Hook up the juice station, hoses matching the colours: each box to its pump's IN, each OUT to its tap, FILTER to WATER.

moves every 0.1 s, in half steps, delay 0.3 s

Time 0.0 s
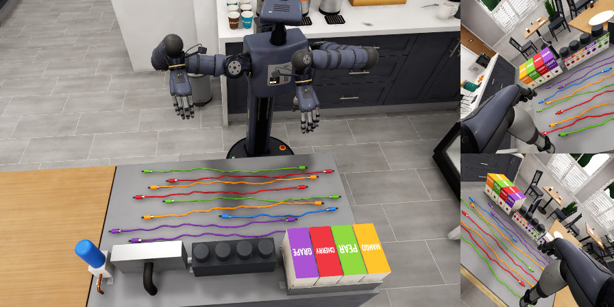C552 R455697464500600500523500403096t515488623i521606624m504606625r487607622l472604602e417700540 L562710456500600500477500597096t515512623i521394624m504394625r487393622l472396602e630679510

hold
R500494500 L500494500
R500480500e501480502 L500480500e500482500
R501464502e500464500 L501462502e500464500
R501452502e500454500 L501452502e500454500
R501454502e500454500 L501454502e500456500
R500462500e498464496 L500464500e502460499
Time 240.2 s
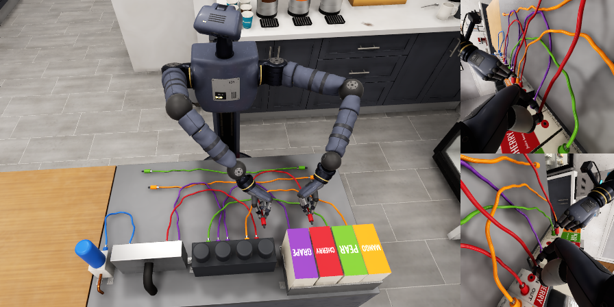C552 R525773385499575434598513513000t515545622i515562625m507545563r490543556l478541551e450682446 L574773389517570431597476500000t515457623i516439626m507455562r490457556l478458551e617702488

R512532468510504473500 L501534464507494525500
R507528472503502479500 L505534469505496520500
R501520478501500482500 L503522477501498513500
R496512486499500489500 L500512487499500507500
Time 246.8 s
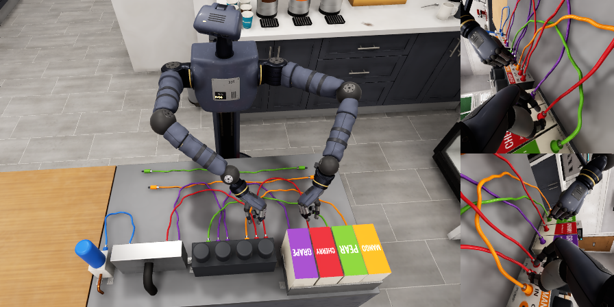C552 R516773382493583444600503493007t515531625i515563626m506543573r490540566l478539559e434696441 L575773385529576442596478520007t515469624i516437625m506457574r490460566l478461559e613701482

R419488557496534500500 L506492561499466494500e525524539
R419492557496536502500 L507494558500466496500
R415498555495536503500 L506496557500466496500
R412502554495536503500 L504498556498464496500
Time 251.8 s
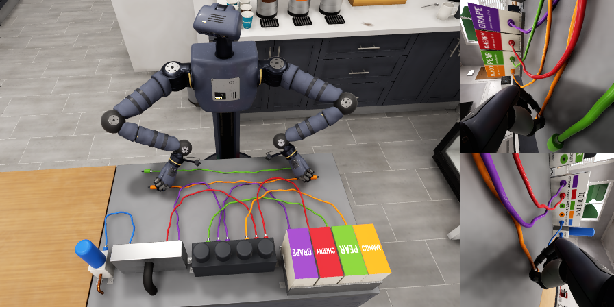C552 R411795434429571497503500400000t515536625i516558626m506543574r490540566l478539559e375718463 L585795446570571505493500600002t515465624i516441625m506457574r490460566l479461560e616719488

Rt508551466i512451463r500500497 Lt502478490i503522490m500500498r500500498l500500499
Rt509552463i513449459m500500497r500500497l501500497 Lt505460477i508538476m500500497r500500497l501500497
Rm500500497r500500497 Lt505460476i504539475m500500497r500500497
Rm500500497r500500497l501500498 Lt507461476m500500497r500500497l501499497
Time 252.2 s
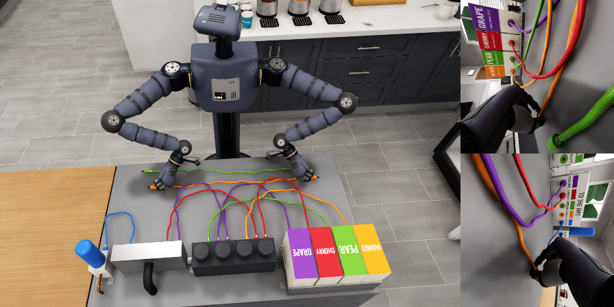C552 R411795434429571497503500400000t515538625i516556626m506543572r490540565l479539558e375718463 L584795446570571505493500600000t515463625i517442625m506457574r490460566l479461560e616719488

Rt509546465m500500497r500500497l500500498 Lt509463478m500500497r500500497
Rt509543467i514442458m500500497r500500497l500500498 Lt509470484i505533481m500500497r500500497l500500498
R498498501502500499500 Lt508477490i504527487m500500497r500500497l500500498
R500492500506500499500m500500497r500501497l500501498 L500492500506500499500t508478491i503525488m500500497l500500498
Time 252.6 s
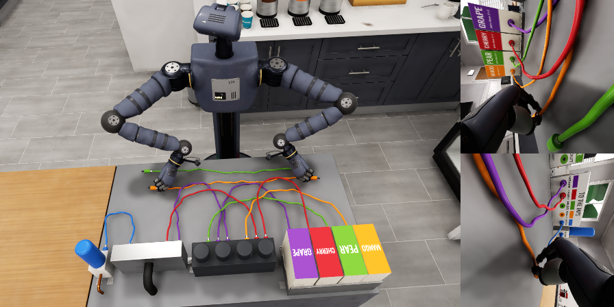C552 R411795434429571497503500400000t515546622i515563627m507543569r490540561l479539556e375718463 L585795446570571505493500600000t510459622i518443625m506457570r490460562l479460556e616719488

R499482498512500501500 L502482499513500500500m500500497r500499497l500499498
R500472500518500501500 L501472497519500502500
R500468500522500501500m500501498r500501499l500501499 L500468500521500502500m500499498l500499498e504468500
R500480500 L499480503513500500500m500499498r499499499e504476498
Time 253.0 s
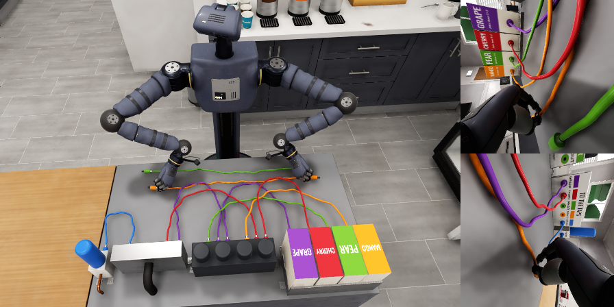C552 R411794434429571500504503400000t515547622i515564627m507544565r490540558l479540553e375717464 L584794446571570507493497600000t510459623i517443625m506456566r490460559l479460553e616718487

R500494500504500500500 L500492500e503492501
Rr499501499l500501499
L502500499500500500500r500498499
hold
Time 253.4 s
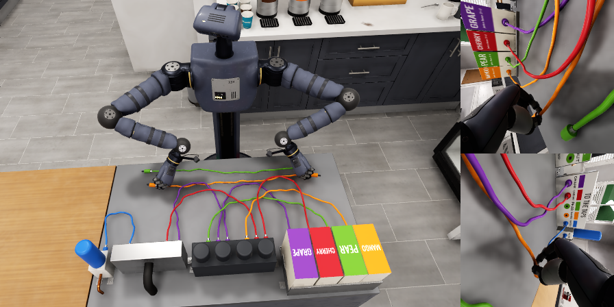C552 R411789434429570507504514401000t515547622i515564627m507544563r490541557l478541552e374713464 L584789446570570515493486599000t510459623i518443625m506456563r490459557l478459551e617713488

hold
R497500499
R496500500
hold
hold
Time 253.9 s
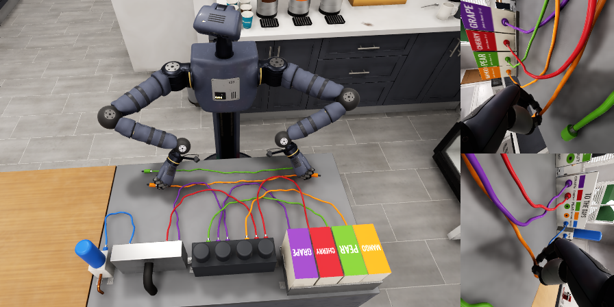C552 R411789434429570507504514401000t515547622i515564627m507545563r490542556l478542551e374713464 L585789446570570515493486599000t510459623i518443625m506455563r490457556l478459551e617714488

R500498500503500501500 L501498502504500500500t508471486i504532483
R499484503516500501500t508540470i513443461r500501500 L501484502516502501500t509467483i505535480
R498468505529498502500t508538473i513444464 L500468504529502502500t510465480i506538477
R498464510536496501500t507537474i512445465e493466503 L501464511536502501500t510462477i507540474
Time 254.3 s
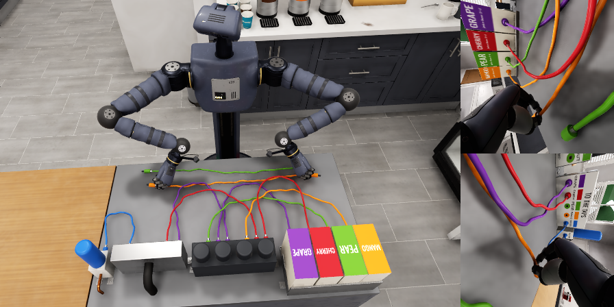C552 R411789434429570507504515401000t515547622i515564627m507545563r490542556l478542551e373713465 L584789446570570516493485599000t510459623i518443625m506455563r490457556l478459551e617714488

R498468514536496501500t507537475i512446467e499468503 L500468515538504502500t511460475i508542471m500499500e501484502
R498474521536496501500t507536476e501474502 L500474520538506502500i508542472e497480499
R499480527538494502500i512447468 L500482524538506502500t511461476
R499486536537492503500t506535476i511447468 L498486534538506500500
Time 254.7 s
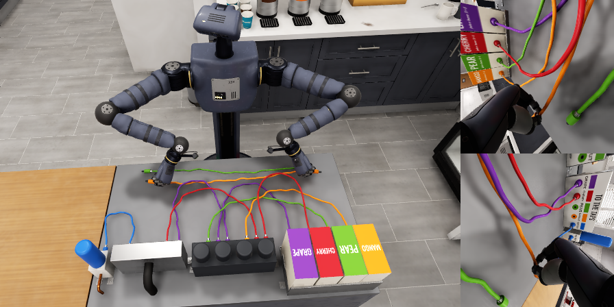C552 R411783436428566520506534406000t515546622i515564627m507545563r490543556l478542551e373708465 L584783448569566529495465593000t510458622i517442625m506455563r490457556l478459551e617710488

R497490546535490504500t506535477i511447469 L496492544538508500500t511464479i508540475l500499500
R496488559533488505500i511448469m500501500 L495488555537512498500t510471485i506534482m500500499l500499499
R497484565529484506500 L494484562531514496500t508478490i504527487r500499499
R499476545519476509500 L489476543519522493500t508479491i504526488
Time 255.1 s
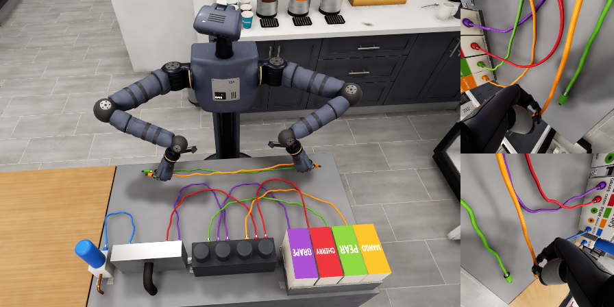C552 R410779443425558533509558419000t515546622i515564627m507545563r490543556l478542551e373704465 L584779454570557543499440580000t509458622i517442626m506455563r490457556l478459551e617707488

R501472517507468510500 L485472516507530490500t509474488i505530485
R502478495498466510500 L481476493499536489500t510470485i506534482
R501484482494466511500e509484491 L481486482498536490500t510467482i507537479r500501500l500500501e483486473
R501490473493464510500e510486493 L481490473496536491500t511463479i508540475m500500501
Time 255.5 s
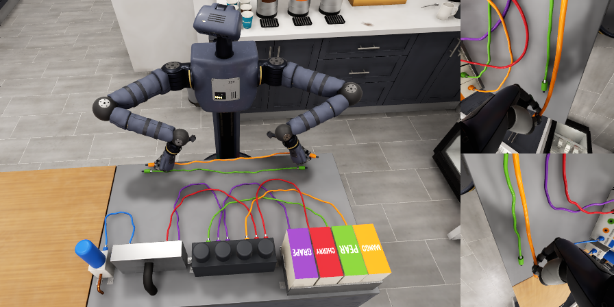C552 R410774453417548530517572432000t515546622i515564627m507545563r490543556l478542551e372703466 L582774464578546542507426567000t509459623i517442626m506455562r490456555l478458550e617706488

R503492468493464508500e503486497 L480492465494536492500t510469484i506534481m500500501
R502494462492464506500 L474494459493536494500t509476490i505527487m500500499r499499499l500500499
R501496453493464503500 L472496453492536497500t508482493i503522491
R498500444493464499500 L469498442491538500500m500500499
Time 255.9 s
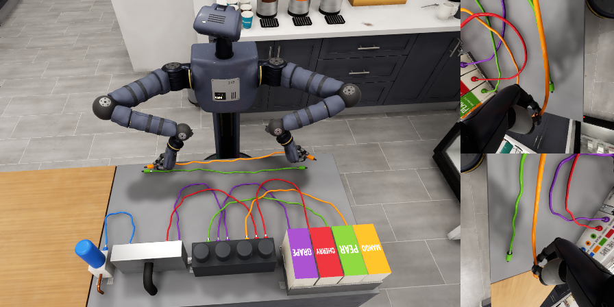C552 R410771448409542505529571436000t515546622i515564627m507545563r490543556l478542551e373700465 L579771459590541518520427565000t509459623i517443626m506455562r490457555l478458551e613704482

R498498433492462497500e471506533 L464498431490538502500m500500501r500500501l501500500
R498500424493462494500e467516539 L457498421491536504500t507479491i502523489
R497500418492464493500e470510536 L452500414492536506500t507475489i502527486l501500501e479492479
R496500416494466492500e472512535 L448500412491534509500t508471486i504531483e478488477
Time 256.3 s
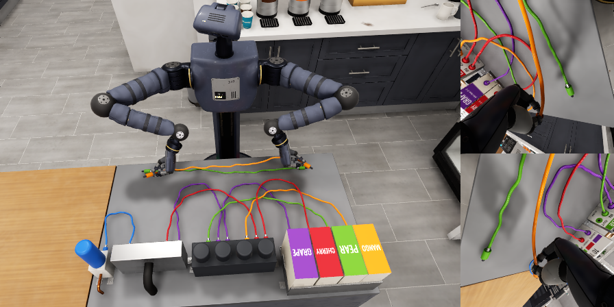C552 R410770436411540479545568441000t515546622i515564627m507545563r490543556l478542551e372699467 L572770447592539491536430562000t511460623i519443626m506455561r489456555l477458550e609702477

R496502416494466492500e472520535 L447502414492534510500t510467483i507534480
R496502420493466490500e476514533 L442504417493534510500t511464480i508538477
R495500423492468488500e485504525 L437502421493532510500t511460476i508541473
R492500426494468487500 L433500425492532510500i509541473
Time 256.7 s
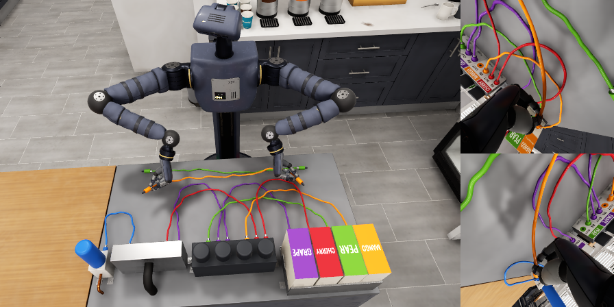C552 R410770418422543455562563452000t515547622i515564627m507545563r490543556l478542551e366701474 L562770427584542466554436555000t509459623i517443626m506455562r490456556l478458551e605700472

R490502432496468486500 L428502430492534512500
R491500438498468486500 L421502435493534514500t513464478
R492500444501468484500 L417500439495534513500t511477485i505519485
R490500450508470483500 L413500445495536513500t510482489i502510493e472504478
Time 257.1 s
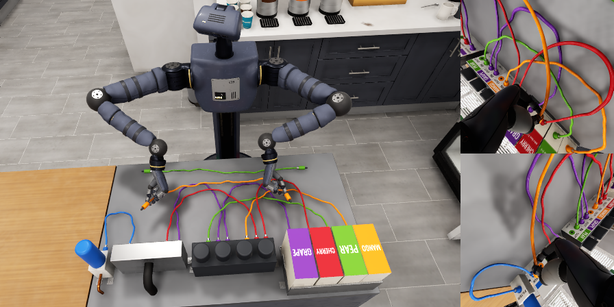C552 R409771401438546436576556466000t515547622i515564627m507545563r490543556l478542551e362703479 L548771410571544445570443543000t508454621i517446625m506455562r490456556l478458551e600700467

R491498462509478485500 L429502460497528512500t505520510i495476512m500502503r500502502l501501502e479502483
R495496480e500498500 L465500481497514508500t506516510i496481512m500503512r500503510l501503509e487502491
Re499506503 Le502502499
R502500504 Lt506508504i498490505r500501507
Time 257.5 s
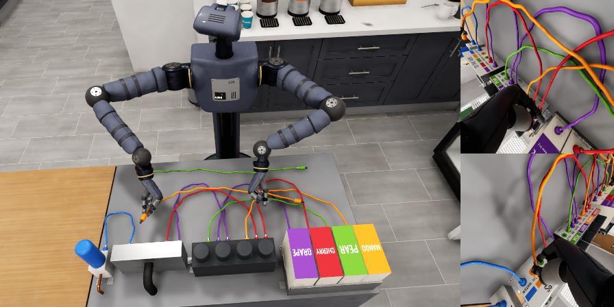C552 R408771389459553426587547485000t515547622i515564627m507545563r490543556l478542551e361702482 L529771397551547428583451526000t510442615i520467615m506453562r490456556l478458551e593702462

L501500502t507505502i499493502m500500501r500500499l500500499
Lt506508503i499492503m500501500r500500499l500500499
Lm500500501
L503500503501496502500t506509503i499489504r500500501
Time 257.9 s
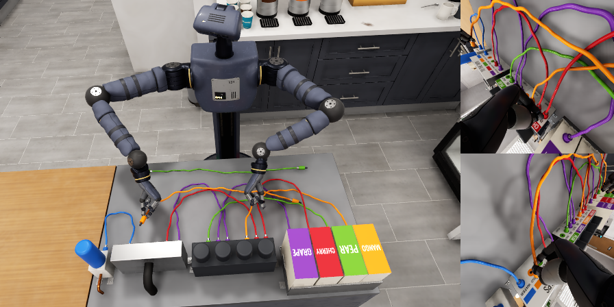C552 R408771388461555426588546488000t515547622i515564627m507545563r490543556l478542551e361701481 L527771395547548426585453524000t508449621i518458622m506456573r490460566l479461559e592702461

L510498507500492504500t506513503i499486504l501500501
L515496509501486506500t506517502i499483503m500500502r500500501
L518498511500480509500t505516502i499481503r500500501
L525498515499474512500i500485502l500500501
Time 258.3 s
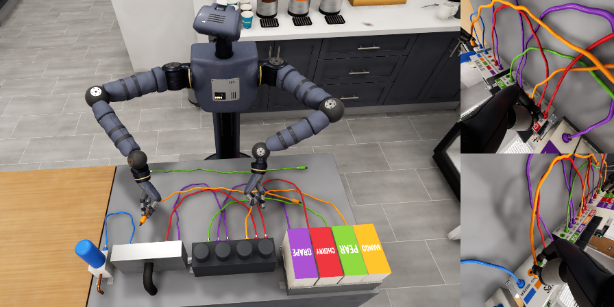C552 R408771387461555426588546488000t515547622i515564627m507545563r490543556l478542551e361701481 L527771395548548427585454525000t508451621i518456623m506456573r490460565l478461558e592702461

L529496520500470513500i499495500
L532496521500468513500t501502501
L534498522498468514500
L534498522498468514500
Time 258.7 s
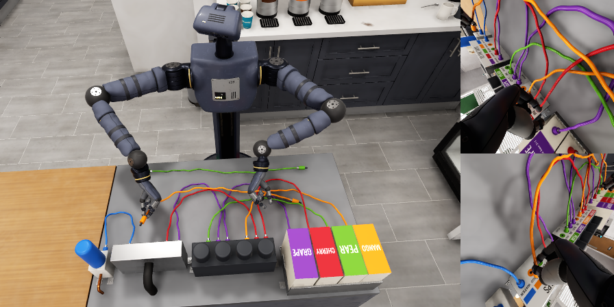C552 R408771387461555426588546488000t515547622i515564627m507545563r490543556l478542551e361701481 L532770398555552435583460539006t513468623i518438626m506456574r490460566l479461560e594704462

L534498522498466514500t501500500i499500500e511504510
L532498522497466512500
L533500524497466512500t501499500i499500499
L536502525497466512500
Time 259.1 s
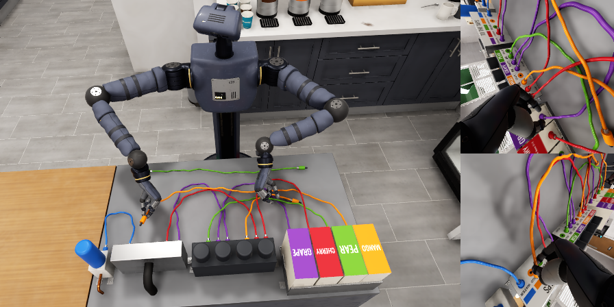C552 R408771387461555426588546488000t515547622i515564627m507545563r490543556l478542551e361701481 L539770404563558449575469558007t513469624i517438626m506456574r490460566l479461560e598707465

L536504525496466511500
L535508523494466511500
L534512522494466511500
L537520518492468512500
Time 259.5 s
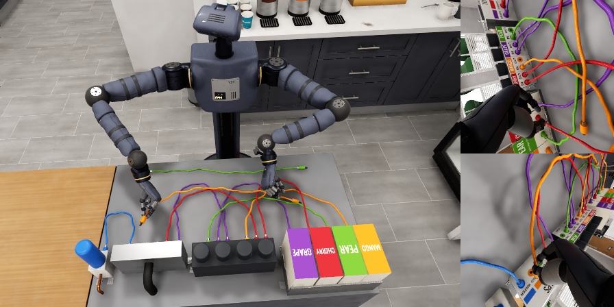C552 R408771387461555426588546488000t515547622i515564627m507545563r490543556l478542551e361701481 L547770409569563464561478576006t514468624i516439625m506456575r490460566l479461560e601709468

L536532516490468511500
L532542512489472510500e506526508
L525548506487478510500e506526508
L517542503486486509500e503524507
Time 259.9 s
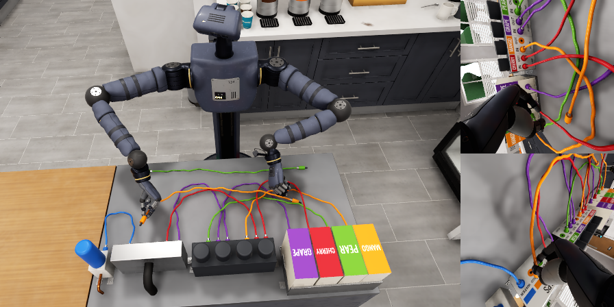C552 R408771387461555426588546488000t515547622i515564627m507545563r490543556l478542551e361701481 L554774414570568478542487590006t514468624i516438625m506456575r490460566l479461560e604713471

L508534503489494505500
L501518502492500502500
hold
L500500500500500500500
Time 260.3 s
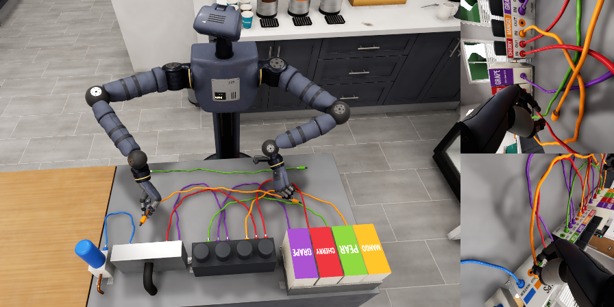C552 R408771387461555426588546488000t515547622i515564627m507545563r490543556l478542551e361702481 L559783416568571481529498596006t514468624i516438625m506456575r490460566l479461560e605718473

hold
L500500500
L499508503
L501520506
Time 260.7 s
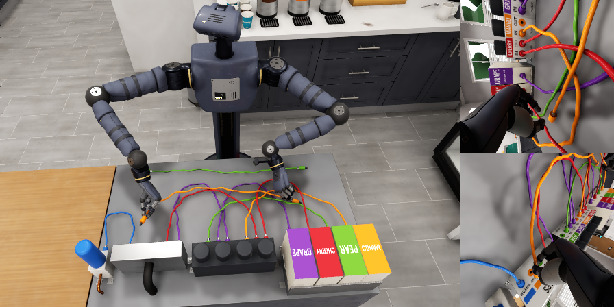C552 R408771387461555426588546488000t515547622i515564627m507545563r490543556l478542551e361701481 L559785416568571480529500596006t514468624i516438625m506456575r490460566l479461560e605720473

L502534508
L501540506
L501534502
L502524499
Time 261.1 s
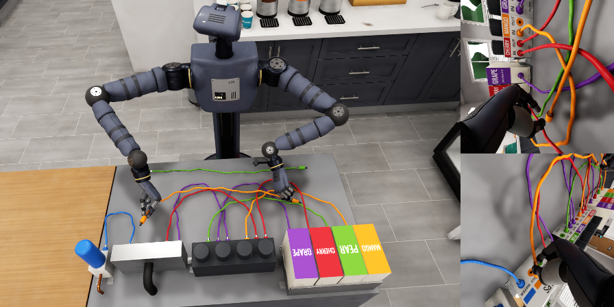C552 R408771387461555426588546488000t515547622i515564627m507545563r490543556l478542551e361701481 L559788417568571480529500596006t514468624i516438625m506456575r490460566l479461560e605721473

L503514501
hold
hold
hold
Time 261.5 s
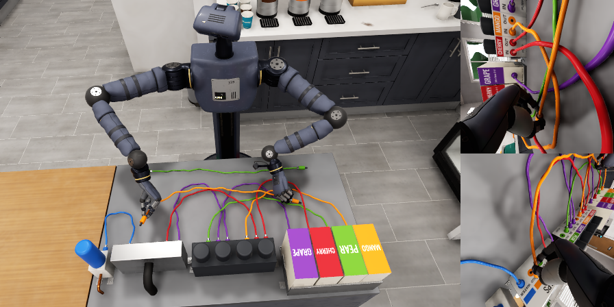C552 R408771387461555426588546488000t515547622i515564627m507545563r490543556l478542551e361701481 L559795417568571480529500596006t514468624i516438625m506456575r490460566l479461560e604725473

L500494496502500510500i500499501
L499492494506500517500
L500494496504500514500
Li499500500
hold
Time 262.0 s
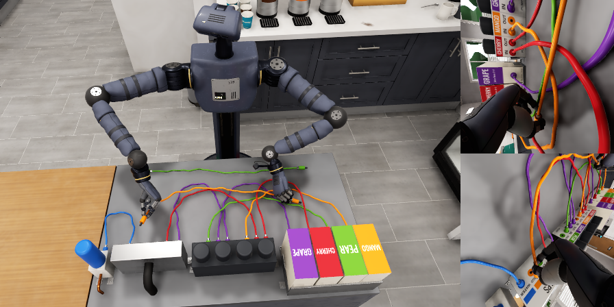C552 R408771387461555426588546488000t515547622i515564627m507545563r490543556l478542551e361702481 L559795417566573480529500596006t514468624i516438625m506456575r490460566l479461560e605725474

hold
Rt508540470i513442460 Lt501496500i501506500
Rt509542468i514441458
Lt500496500i501507499
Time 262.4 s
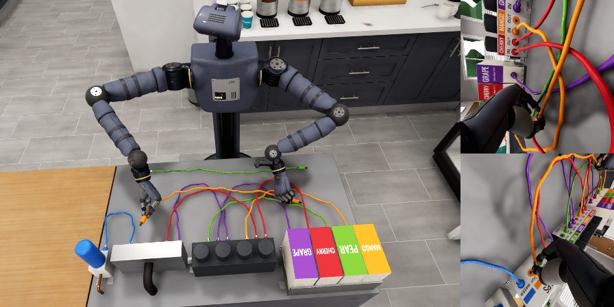C552 R408771387461555426588546488000t515547622i515564627m507545563r490543556l478542551e361702481 L559794416561577481529500596006t514468624i515438626m506456575r490460566l479461560e606724476

Ri514441457 Lt500496500i501507499
Lt501491497i502512496m500500499l500500499
Lt503470486i506531484m500500497r500500498l500500498
Lt507453471i511546467r500500497l501500497
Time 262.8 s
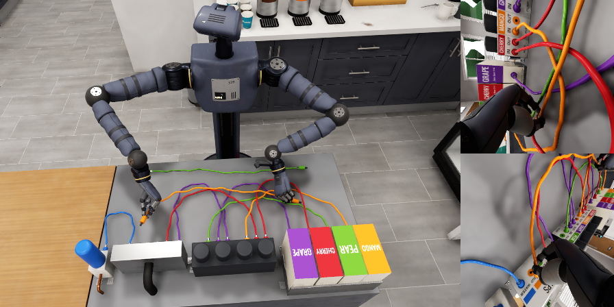C552 R408771387461555426588546488000t515547622i515564627m507545563r490543556l478542551e361701481 L559794416561577481529500596001t515465624i516443626m506456575r490460566l479461560e606724476

Lt508450466i512548461m500500497r500500497
Lm500500497r500500497l501499497
Lt508451466m500500497r500500497
Lm500500497l500500498
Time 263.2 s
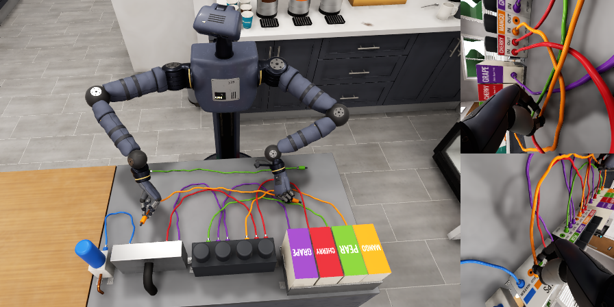C552 R408771387461555426588546488000t515548622i515565627m507545563r490543556l478542551e361701481 L559794416561577481529500596000t515464624i516446626m506456572r490460564l479461558e606724476

Li513551460m500500497r500499497l500500498
R500500500 L496494502500498500500m500500497l500500498
R500502500502500499500 L485484505m500500497r500499497l500499498
R498504501504500498500 L478472506499500494500m500500497l500499498e484490481
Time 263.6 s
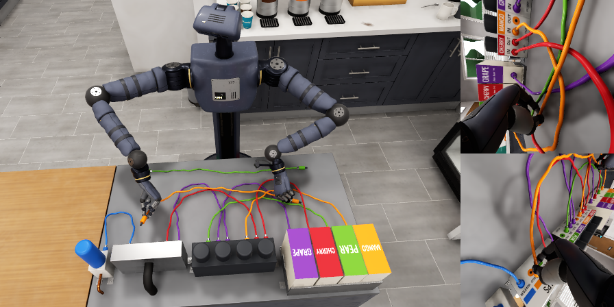C552 R408771387461555426588546488000t515548622i515565627m507545563r490543556l478542551e361701481 L559794416561577481529500596000t515460623i516443626m506456569r490460561l479460555e606724476

R498504501 L482462504498502486500m500500497r500499498e479482474
R498504501500502500500 L488466503497502484500m500499498l500499499
L495482503r500499499l500499499
Lr500499499
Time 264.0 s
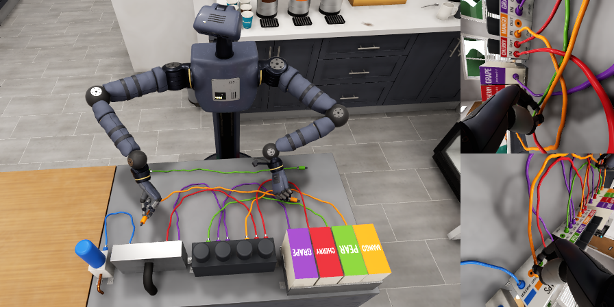C552 R408772388462556427588545488000t515548622i515565627m507545563r490543556l478542551e361701481 L557791417563576482529500596000t515460623i516442626m506456565r490459557l478459552e605723474

R502498499
hold
R500498500t508539471i513442461 L503488501500504491500t508456470i512550464
R498496501498498496500t508537473i513443464 L504466500497510479500t507458472i511549466
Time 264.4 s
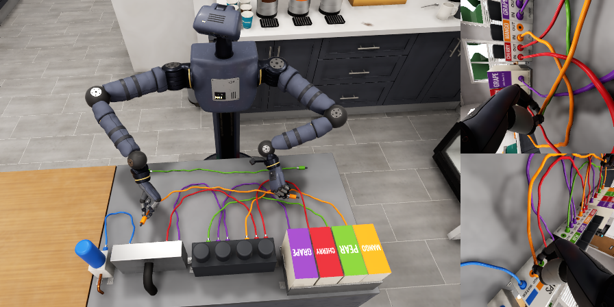C552 R408772388461556427588545488000t515548622i515565627m507545563r490543556l478542551e361702481 L555786417568571480529499596000t515460623i516442626m507455563r490458556l478458551e603721471

R497492497499500494500t507536474i512444465 L508450494496520478500t507459473i511548468
R496488491501500493500t507535475i512445466 L511446486502530486500t507460474i511547469
R499490489502500495500t507535476i512445467 L511454475506536493500t506460475i510547470
R500496491t507534477i512446468 L501468464505536497500i510546470
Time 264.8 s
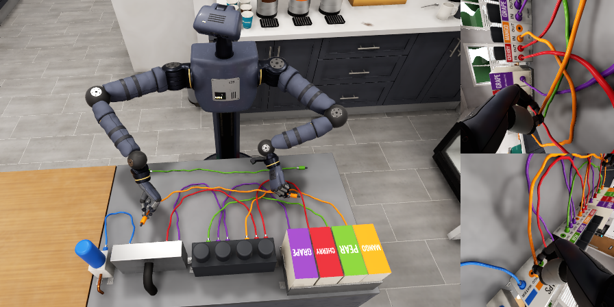C552 R408772387462556427589544488000t515548622i515565627m507545563r490543556l478542551e361701481 L556783417572566477533497595000t515460623i516442626m507455563r490457556l478458551e602720470

R498500492501502497500 L488480455504538498500t506461476i510546471e516468517
R498502492 L479484446502538499500
R496502491503502497500 L469486442502538499500i510545471
R498502490504502494500i512447469 L457490445504538498500
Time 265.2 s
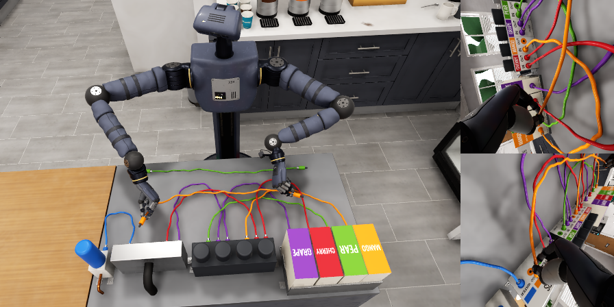C552 R408770386464558427590541488000t514547622i515565627m507545563r490543556l478542551e361701481 L557773412569561461554492584000t515460623i516442626m507455563r490457556l478458551e608712476

R499500489503500492500t507534478e501508497 L445494453501538497500
R499500489503500492500e501510497 L433500465501538497500
R495500489503502492500e501508497 L423504476502538499500
R498498490503502492500e501504497 L416502481502538499500
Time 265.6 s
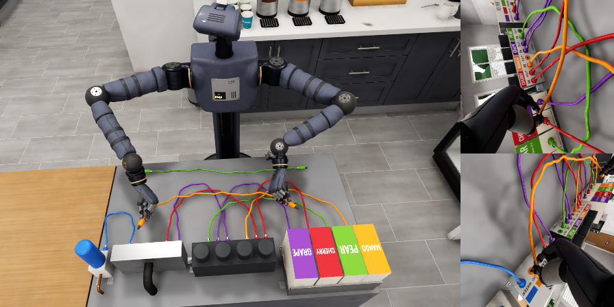C552 R407771384464561429591538487000t514547622i515564627m507545563r490543556l478542551e362700480 L550770399557561445575490565000t515461623i516443626m507455563r490457556l478458551e608708475

R497502493503496492500 L414502485503538497500i510545472
R497502493502490490500 L413500483503538497500
R493506490504482489500 L413500483505538497500e449472462
R492508488507476490500 L412502481510536498500e440460460
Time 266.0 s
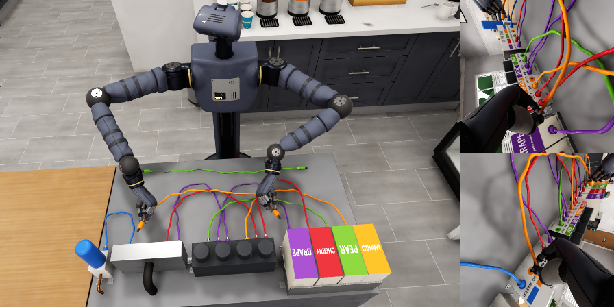C552 R407771381468564430593533487000t514547622i515564627m507545563r490543556l478542551e362702479 L534771392540561432590488542000t515461623i516443626m507455563r490457556l478458551e602706469

R495514480511476486500 L411508475517528499500e414450452
R497526470518486481500 L413522465524516500500e385444447
R500536462518496481500 L431532455524506500500e382458455
R501540460512500483500 L461542450518500501500e412498468
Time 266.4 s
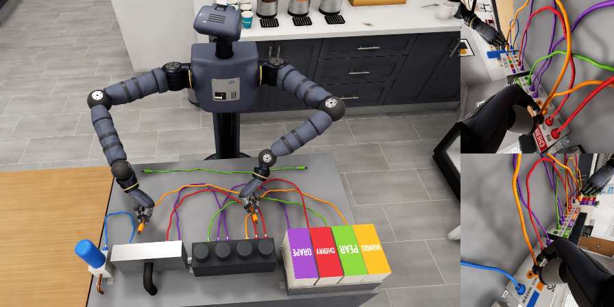C552 R406772379480568430596527499000t514547622i515564627m507545563r490543556l478542551e362705479 L515771388522564426597484515000t515461624i516443626m507455563r490457556l478458551e591700460

R504534465507502486500 L486542456510498502500e449524480
R504522476502502490500 L501534469e476536487
R503510488 L503518483e496528495
R500504496499500498500 L502506495
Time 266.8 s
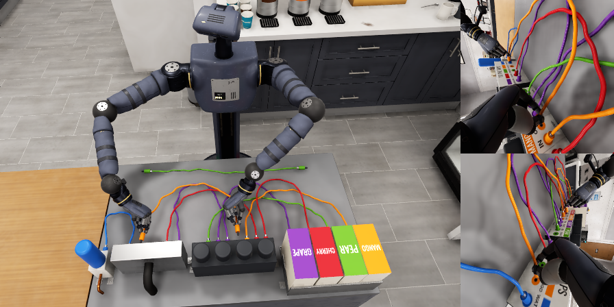C552 R406780372494578437599514507000t514547622i515564627m507545563r490543556l478542551e368713470 L500778379518574435598482506000t515461624i516443626m507455563r490457556l478458551e568693451

L500500500
hold
L500500500
hold
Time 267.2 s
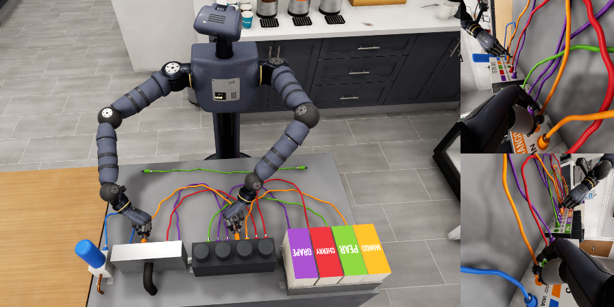C552 R407783368497579438599509507000t514547622i515564627m507545563r490543556l478542551e372717467 L500783375517575437598483506000t515461624i516443626m507455563r490457556l478458551e566699449

hold
R501498502
hold
hold
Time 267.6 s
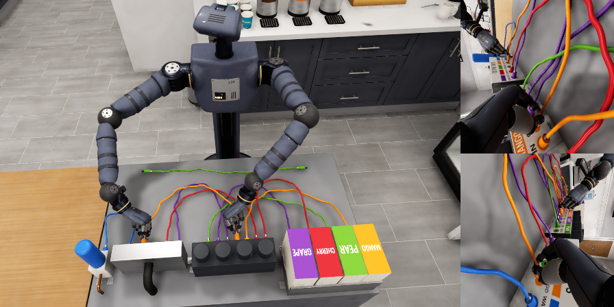C552 R406783368497578438599509507000t514547622i515564627m507545563r490543556l478542551e372717467 L500783374517575437598483506000t515461624i516443626m507455563r490457556l478458551e566699449

hold
R500496496 L501500497
R499494494 L499500494e502510499
R501494493 L500500491e504514500
R499498494 L502500490e504514500
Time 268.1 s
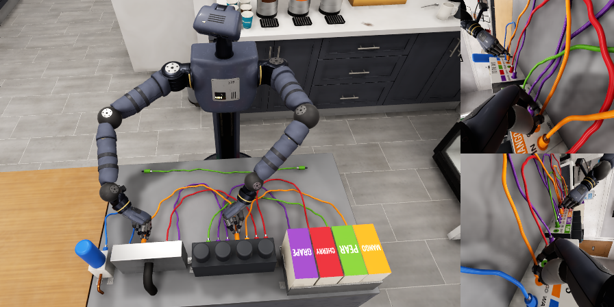C552 R407783369497578438599509507000t514547622i515564627m507545563r490543556l478542551e371717467 L500783375517575437598483506000t515461624i516443626m507455563r490457556l478458551e565699449

R498500492 L500500491e504516500
R498502492 L500498491e507518501
R500502491 L502500490e504518500
R499500489 L505502491e504514500
